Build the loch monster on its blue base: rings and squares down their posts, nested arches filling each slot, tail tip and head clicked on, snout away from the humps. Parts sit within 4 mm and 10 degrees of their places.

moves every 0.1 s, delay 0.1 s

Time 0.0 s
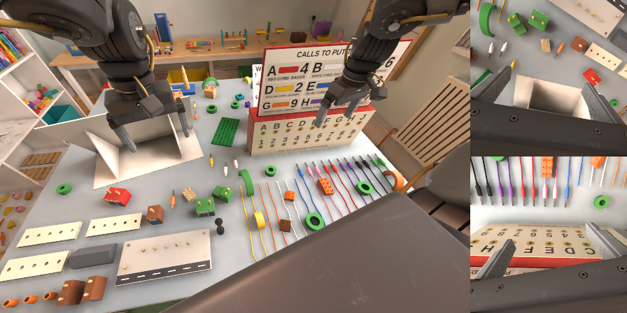C550 R572588358500600500408500460110e611499313 L452573320500600500408500460110e424475264 E476550

hold
R500497500 L500497500
R500490500e500491500 L500490500e500491500
R500481500e500482500 L500481500e500482500
R500476499e500476500 L500476499e500476500
R500477499e500477500 L499477499e500477500
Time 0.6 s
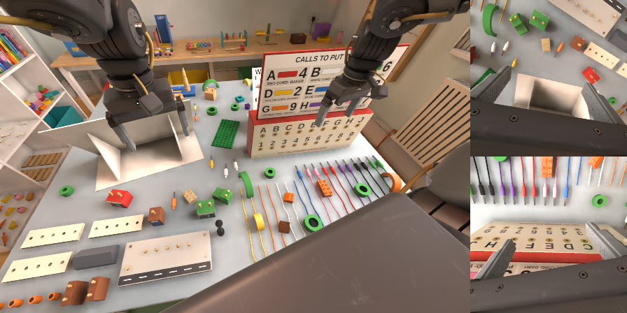C550 R572588358500600500408500460110e611500313 L452573320500600500408500460110e424476263 E476550

R500481500e500480501 L499481500e500479501
R500490500e500488501 L500490500e500488502
Re500496501
hold
hold
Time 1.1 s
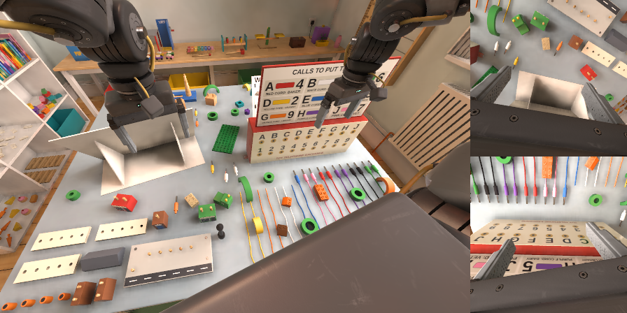C550 R572589357500600500408500460110e611499313 L452574320500600500408500460110e424475264 E476550

hold
hold
R500499500
R502498499501500501500
R505498498501499502500
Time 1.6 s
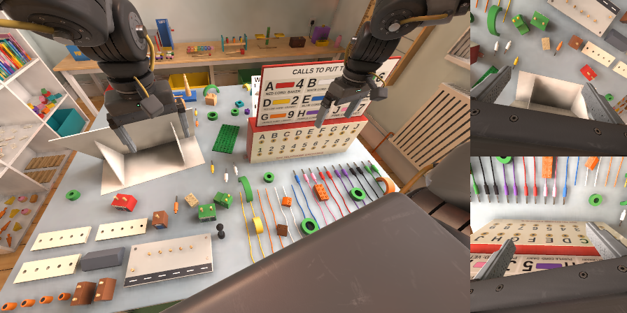C550 R572589358500600500408500460110e611499313 L452574320500600500408500460110e424475264 E476550

R508497496501499503500e513504488
R510497495502498504500e515504485
R510497493502497505500e519506482
R510498492503497506500e522510481
R509500492503496507500e524514480
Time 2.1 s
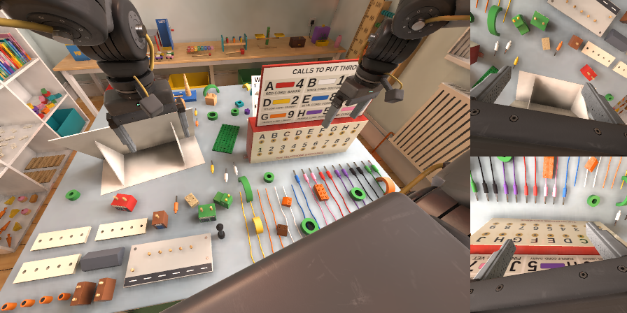C550 R576587355493600503410495457110e618501307 L452573320500600500408500460110e424475264 E476550

R507501491503495508500e524518479 L500500500
R503503490503493509500e524521480
R499504490504492510500e523525481
R494506491504491510500
R490507491505490511500
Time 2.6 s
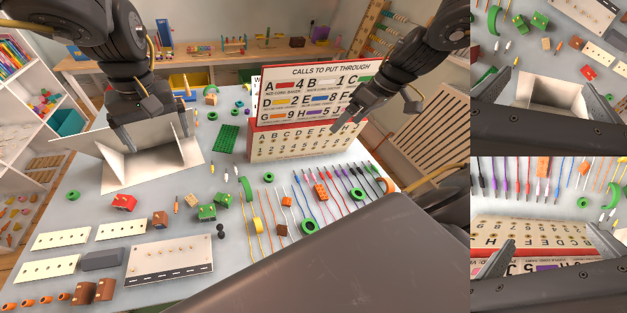C550 R578588351476597508417484446110e630511297 L452573320500600500408500460110e424475264 E476550

R485507492505488511500
R480506493506486511500e513534495
R476505494506485510500e511535500
R473504495506485510500e508536504
R471502495507485509500e503531507
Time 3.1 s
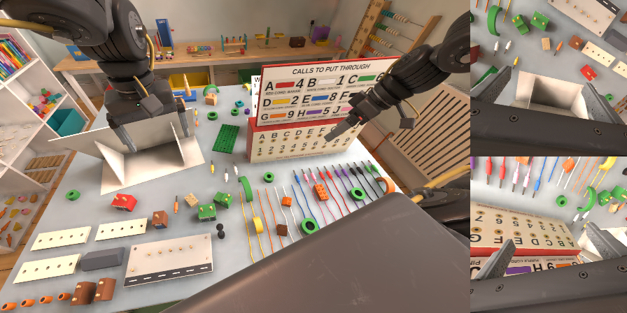C550 R570591347458590509434477429110e638528293 L452573320500600500408500460110e424475264 E476550

R469500495507484509500e500529510
R469498495508484508500e498525511
R470497496507485507500e498522513
R472496496507486506500e497517513
R475496496507487505500e495515514
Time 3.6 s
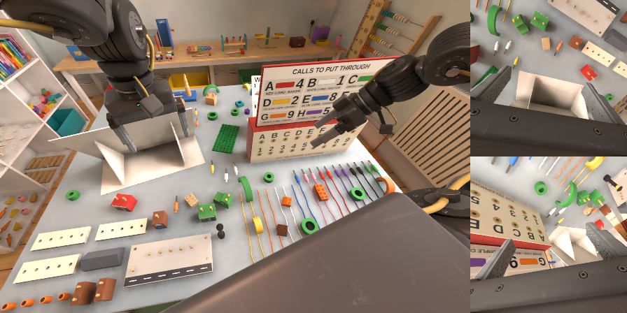C550 R553591345442581506462480410110e639542297 L452573320500600500408500460110e424475264 E476550

R478495496506489504500
R482495497505490503500
R486496497504492502500
R490497498504495502500
R494499499502497501500
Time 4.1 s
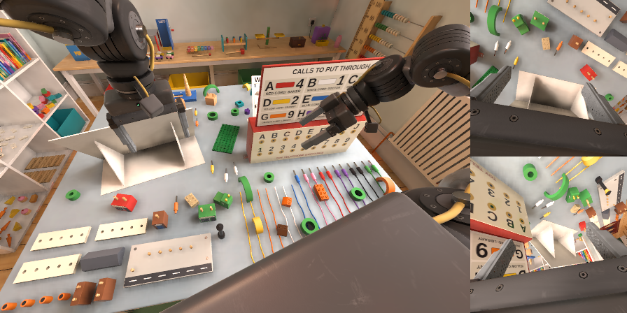C550 R544589343437578503480487403110e636548304 L452573320500600500408500460110e424475264 E476550

hold
R499499500
hold
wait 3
R497501499500498501500
R492503497501496501500
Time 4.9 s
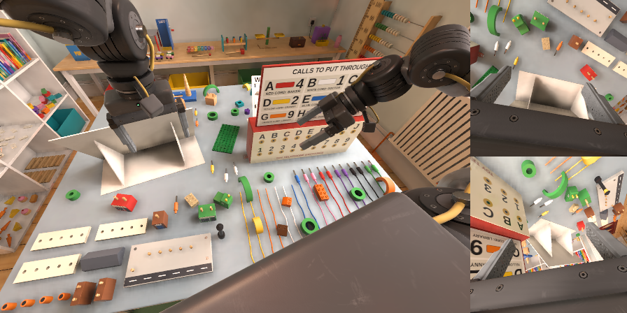C550 R543589343436577503481488403110e636548305 L452573320500600500408500460110e424475264 E476550

R485506494502492501500
R479507492503489500500e490508517
R474509489504486500500e487505522
R470508487505482500500e481505527
R467509483506479499500e476505532
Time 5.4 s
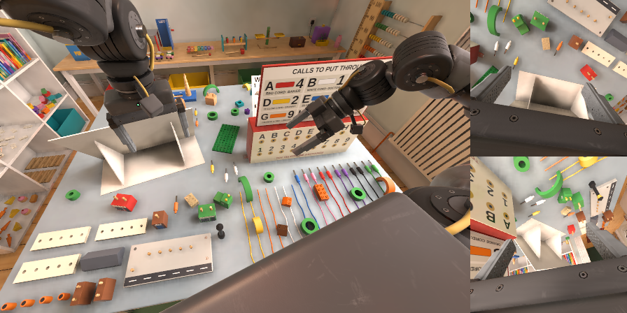C550 R536591340436576497494491401110e632551311 L452573320500600500408500460110e424475264 E476550

R466509481508476498500e471502536
R467510479510474497500e468494535
R470509478511472496500e465486535
R475509479512472494500e461478533
R481509481513471492500e459473532
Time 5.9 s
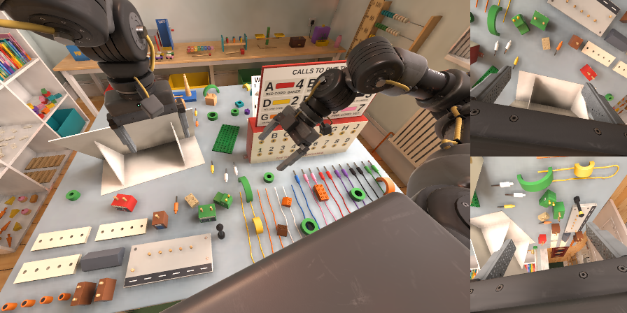C550 R518597330444581481539505408110e617550328 L452574320500600500408500460110e424475264 E476550

R488508484514471490500e456464527
R496507489514473488500e458460522
R503506494515475487500e461455515
R509504499514478487500e464455508
R513502503513480487500e468456503
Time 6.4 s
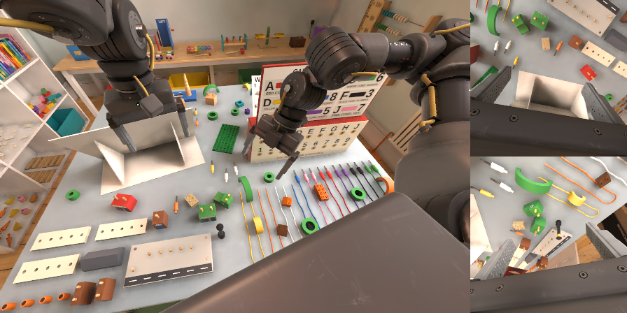C550 R514601323470593481579513440110e596532341 L452573320500600500408500460110e424475264 E476550

R516500506512483487500e472459499
R516498508511486488500e475463496
R515497508509489490500e480469494
R513496507507492492500e485476494
R510497505505495494500e490483496
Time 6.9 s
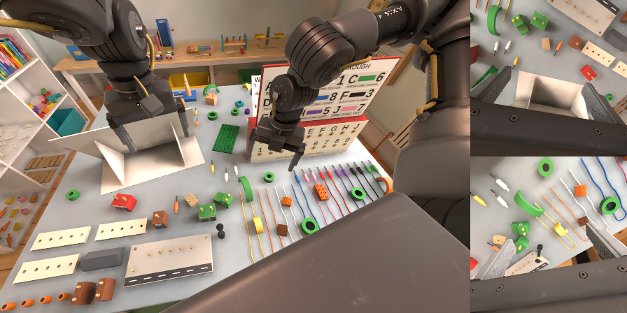C550 R521601326494600495594504467110e582512340 L452573320500600500408500460110e424475264 E476550

R505498503e494491497
R502499501501499499500
hold
R500500500
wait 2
E512502
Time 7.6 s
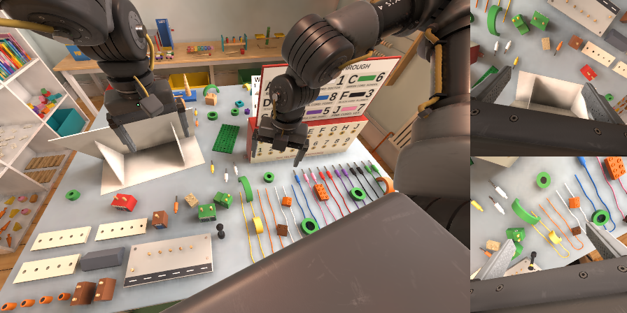C550 R524600328500600500596500472110e580508339 L452573320500600500408500460110e424475264 E476550

E537507
E566513
E584517
E581516
E556511
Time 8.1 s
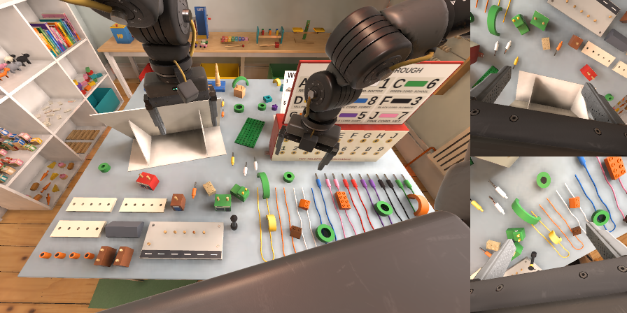C553 R544599320500600500588500452110e602507319 L472572327500600500402500480110e434474279 E489553

hold
hold
hold
hold
hold
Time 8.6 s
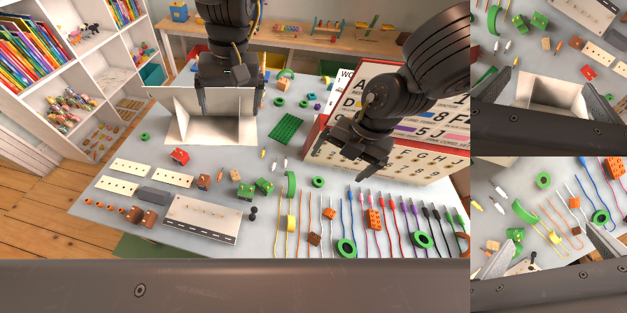C555 R561598309500600500577500436110e617506297 L492572331500600500400500500110e445474290 E500555

hold
L492506497500489500500
L484514493500478500500
L476521489500467500500
L472523487500461500500e467512519
L471525486500457500500
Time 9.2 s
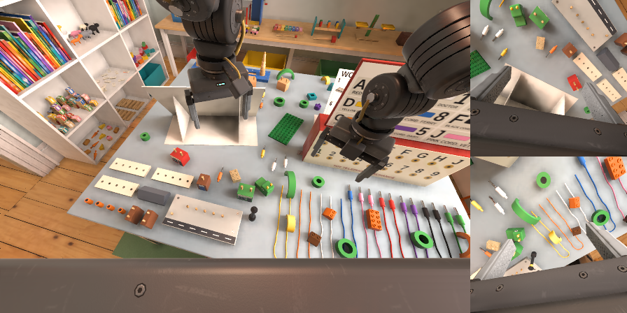C555 R561598309500600500577500436110e617506297 L485578328500600500406500466110e439475293 E500555

L470525487500457500500
L470526487500457500500
L470525486500457500500e475512510
L471525486500457500500e475515511
L472524486500458500500e471520515
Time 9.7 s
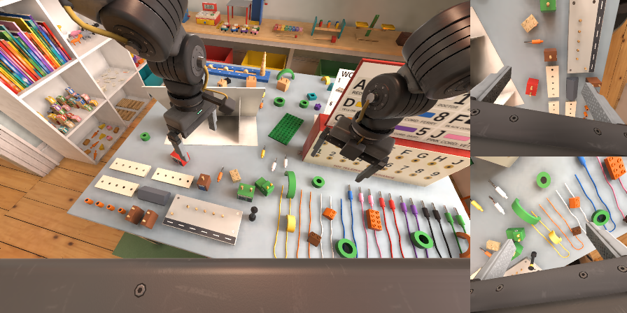C555 R561599309500600500577500436110e617506297 L470591321500600500455500411110e423482301 E500555

L476520489500465500500e475519513
L482515492500474500500
L490508496500486501500
L498502498
L501500499
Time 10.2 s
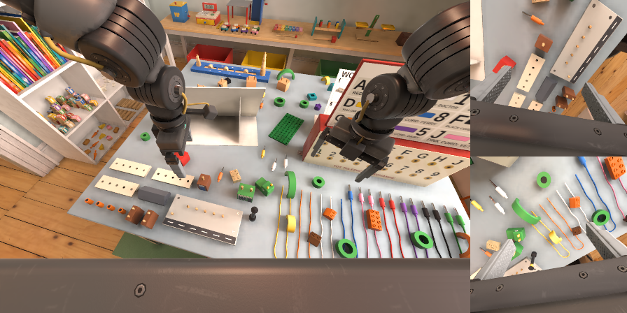C555 R561599309500600500577500436110e617506297 L461599317500600500500500400110e413489306 E500555

hold
hold
B499500497
B496500489
B492500476
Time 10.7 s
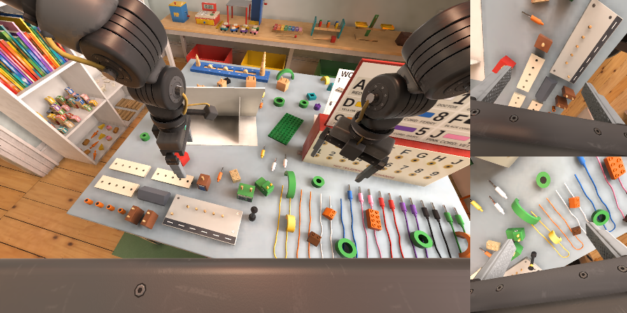C555 R561599309500600500577500436110e617506298 L461599316500600500500500400110e414489306 E500555

R502500498500500500500 B488500464
L502499499 B484501452
B481501442
B478501434
B476502429
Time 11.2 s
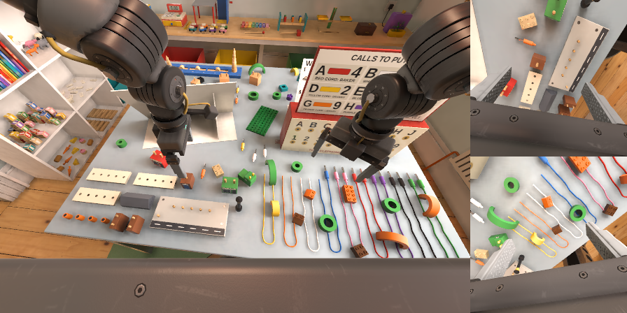C555 R562599309500600500577500436110e615506301 L461599317500600500500500400110e412489305 E500555

R500499498 B474502424
B473502421
L501499499 B473502423
B474502425
B476502429
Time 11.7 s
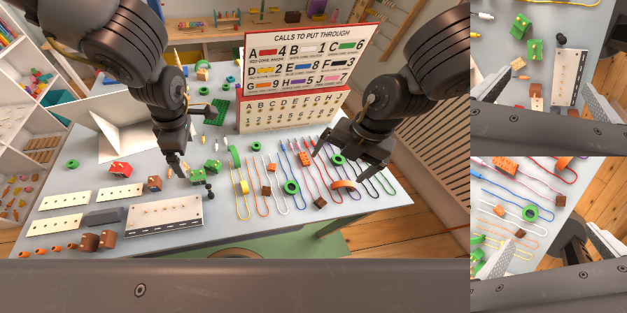C555 R562599309500600500577500436110e615506302 L462599317499600500500500400110e411489305 E500555

B478502435
R499500501 B481501443
B484501453
L498501500 B487501463
R499500501 B491501475
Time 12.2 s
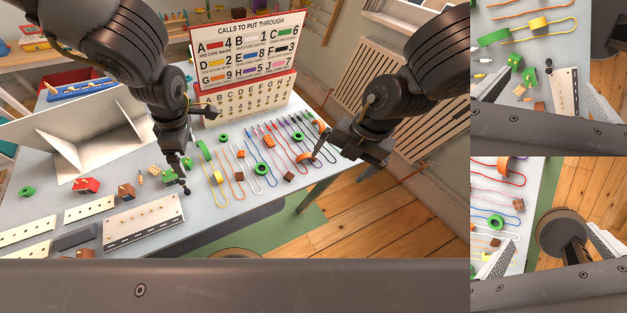C555 R562599309500600500577500436110e616506300 L462599317499600500500500400110e413489306 E500555

B496500488
R498500502 L498500501
hold
hold
hold
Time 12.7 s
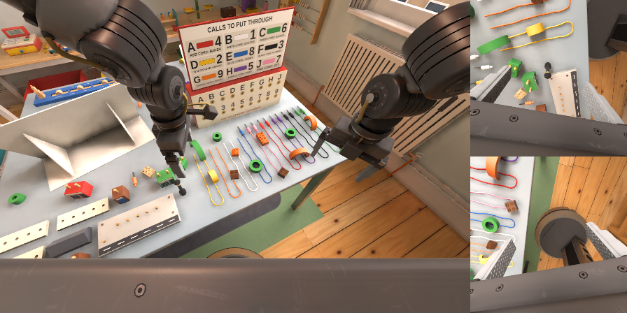C555 R561599309500600500577500436110e617506297 L461599316500600500500500400110e414489306 E500555

hold
hold
hold
L512507506500497497460
L527514512500494493460
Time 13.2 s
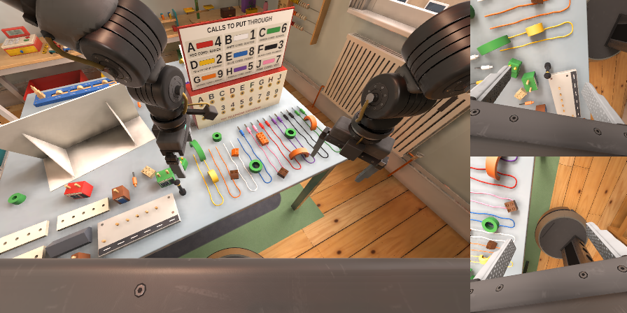C555 R561599309500600500577500436110e617506297 L461599317500600500500500400110e414489306 E500555

L541520518501491489460
L548524521501489487500
L552526523502488486500e518532522
L551525523503488486500
L552524523503488486468
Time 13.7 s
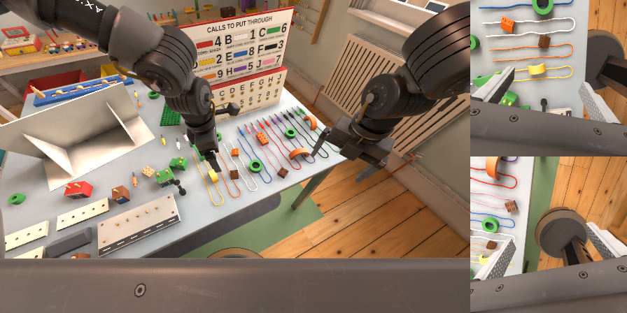C555 R561599309500600500577500436110e617506297 L484610326519598503518500402093e420502316 E500555

L552525524504489486500
L551525525505489487500
L550527524505488487500
L544533521505489488500e522543512
L535539517504491490500e520543509
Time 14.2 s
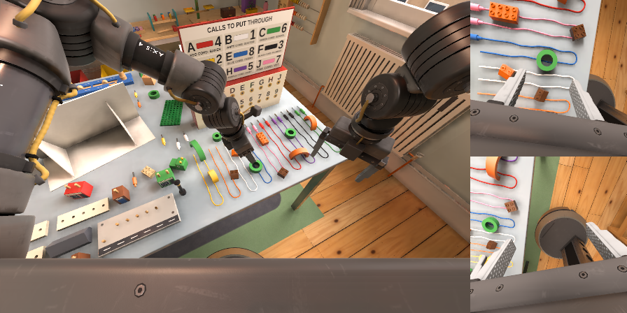C555 R561599309500600500577500436110e617506297 L509624339539591515537500407069e431522325 E500555

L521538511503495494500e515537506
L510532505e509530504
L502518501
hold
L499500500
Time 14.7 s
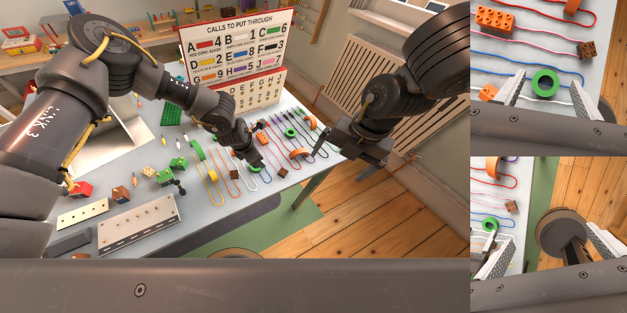C555 R561599309500600500577500436110e617506297 L517638342544588520543500410069e438538328 E500555

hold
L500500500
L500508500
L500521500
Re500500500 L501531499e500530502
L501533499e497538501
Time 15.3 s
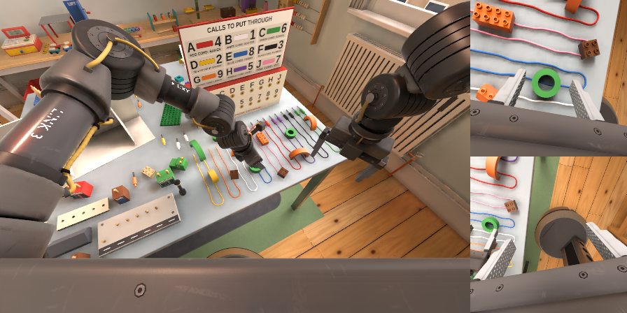C555 R561599309500600500577500436110e617506297 L517642343544588521543500410069e438541328 E500555

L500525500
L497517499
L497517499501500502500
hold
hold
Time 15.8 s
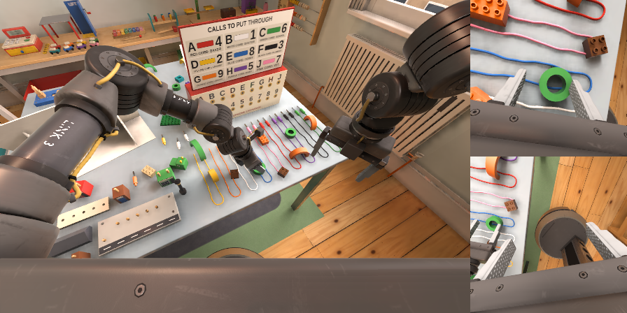C555 R561598310500600500577500436110e617506298 L518647343547586520543497410068e435550330 E500555

hold
L497498499
L497480500
L501464502
L501460500
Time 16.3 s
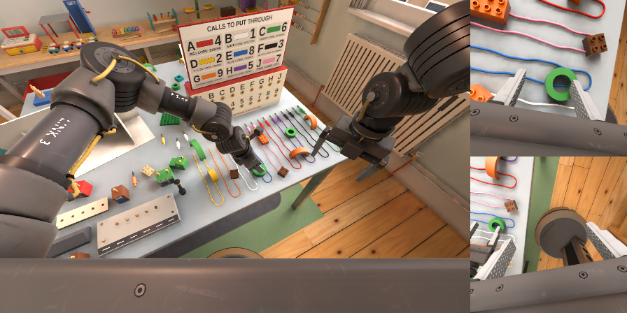C555 R561598309500600500577500436110e617506297 L517646342545587519543498410069e435547329 E500555

L499474498
hold
hold
hold
hold
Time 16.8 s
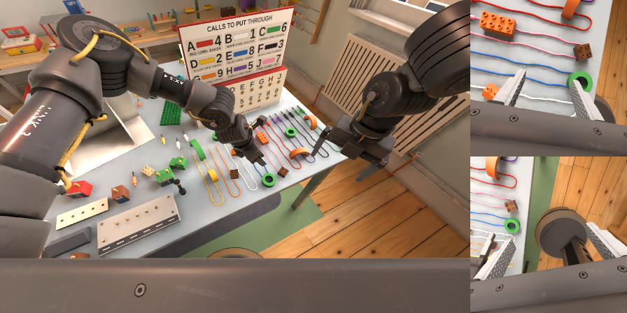C555 R561598309500600500577500436110e617505297 L517634342544587521543500410069e434538328 E500555

L507501491
L514504481
L520507471
L523508467e530504497
L520507471e527504497
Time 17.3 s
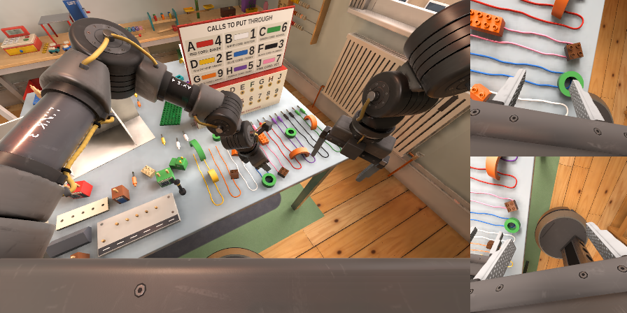C555 R561598309500600500577500436110e617506297 L522635336544587521543500410069e440540328 E500555

L515505477
L508503488
hold
L500500500
hold
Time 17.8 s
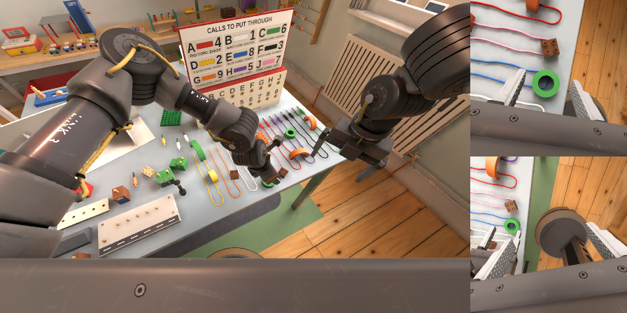C555 R561599309500600500577500436110e617506298 L529639326544587521543500410069e448543327 E500555

hold
L500514500
L500528499
L500535498
L500530499
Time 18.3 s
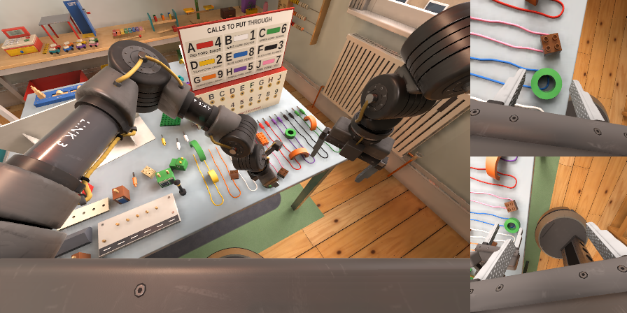C555 R561599309500600500577500436110e617506298 L529646326544587521543500410069e449547327 E500555

L499519500
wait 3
L500500500
L500500500500500500460
L500500499500500500460
L500500499500500500460
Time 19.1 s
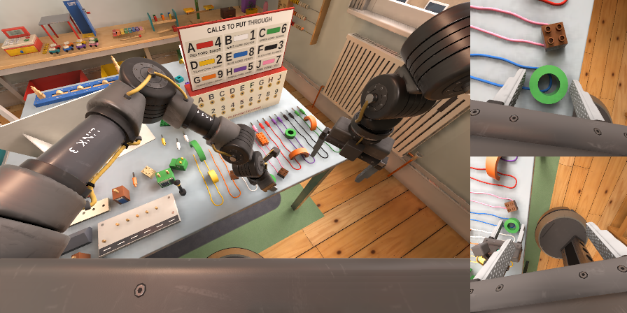C555 R561599309500600500577500436110e617506297 L528652326544587521543500410069e449554327 E500555

hold
hold
hold
hold
L500500500500500500460
L500500500500500500460
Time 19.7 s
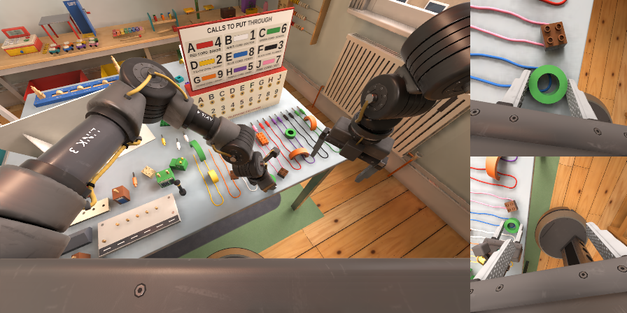C555 R561599309500600500577500436110e617506298 L529652326544587521543500410055e449554327 E500555

L500500500500500500490
L500491500500500500490
L500474500500500500490e500476501
L499456501e498462501
L496444501e495451499
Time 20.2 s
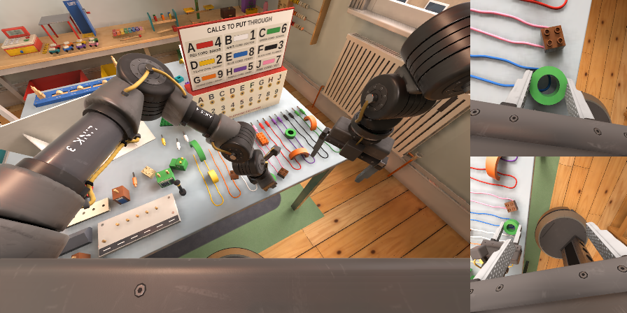C555 R561599309500600500577500436110e617506297 L529648326544587521543500410049e449551327 E500555

R493500501500499500500 L486442504500494500500
R481499504500498500500 L470448508499485500500
R466500508500496500500 L454458513499477500500
R454500511500494500500 L444467516500472500500
R449500511500493500500 L439473517500471501500e474465492
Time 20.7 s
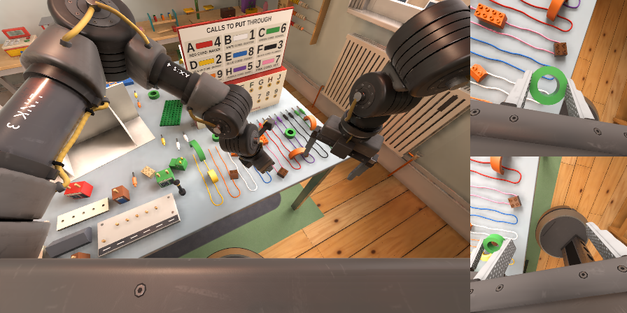C555 R556599311500600500578500437110e610505302 L520624328541587526555500416049e439527326 E500555

R449500511500494500500 L439475517500470501500e475465490
R456500509500495500500 L439475516500470501500e475466488
R464500507500495500500 L438475516500470500500e474468486
R476499505 L437475516500470500500
R489500503 L437475515500470501500
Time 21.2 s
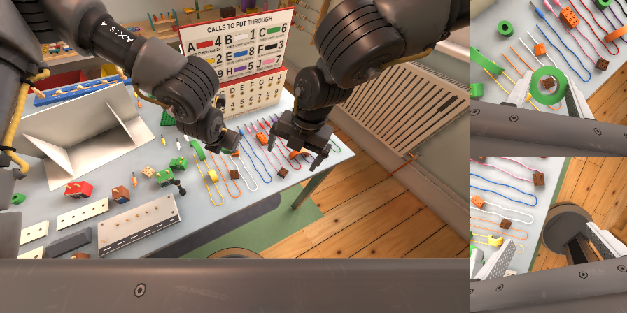C555 R531599316501600499585499447110e587503313 L487608337521587544591499458049e426510321 E500555

L444478514500473501500
L455482511500477501500
L470489507500485501500
L485495503500493501500
hold
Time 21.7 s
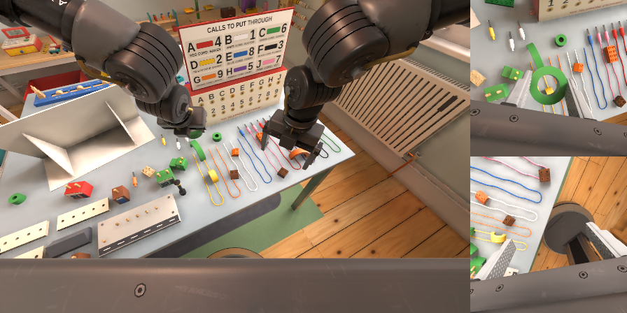C555 R529599317500600500585500447110e584503314 L462598343501587549600500498049e414500314 E500555

hold
hold
B499500499
L500499500 B496500494
B493500487
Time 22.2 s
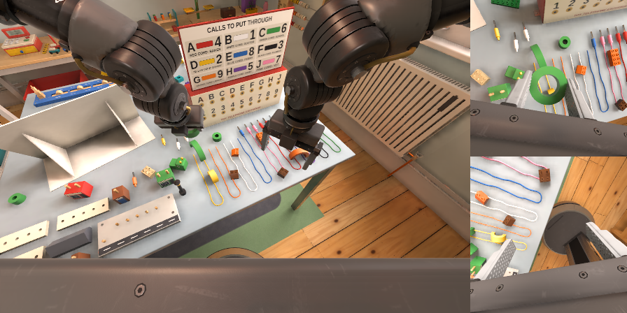C555 R529599317500600500585500447110e584503314 L461598343500587549600500500049e414500314 E500555

B489500480
B484500474
R501499498 L502500499 B480501467
B477501460
B473501455
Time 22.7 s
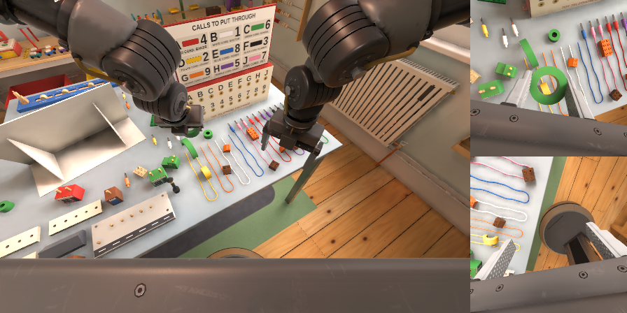C555 R529599317500600500585500447110e586503311 L461598343500587549600500500049e415500313 E500555

B469501451
L500499499 B466502444
B463502438
R501500499 B461502434
B458503431
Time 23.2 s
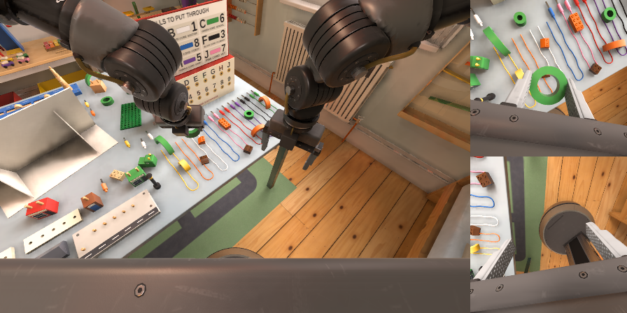C555 R529599316500600500585500447110e587503310 L461598343500587549600500500049e416500313 E500555

L500499500 B456503427
R500499499 B453503424
L500499499 B452504422
B450504418
B449504416
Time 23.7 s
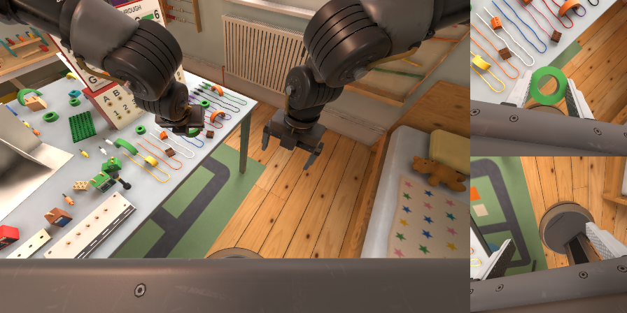C555 R529599316500600500585500447110e585503314 L461598343500587549600500500049e414500314 E500555

B448504415
B448505414
B448505414
B448504416
B448504418
